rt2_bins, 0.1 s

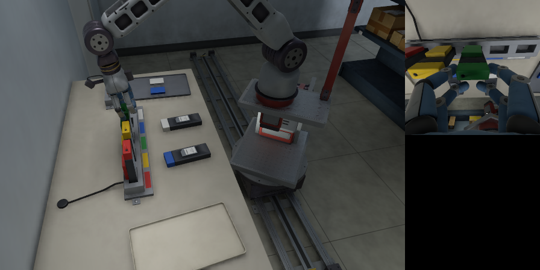R 734 -402 174, -10 12 -99, -80 -60 0, 52, tips 19 -33 147, 18 35 147, -18 15 143, -18 -15 143. Base. Camera 1335 142 744, -68 -31 -66, -42 91 0

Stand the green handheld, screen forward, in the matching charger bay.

0 128 128 126 128 128 128 180 128 130 126 128 125 126 128 125 127 128 130 126 128 128 128
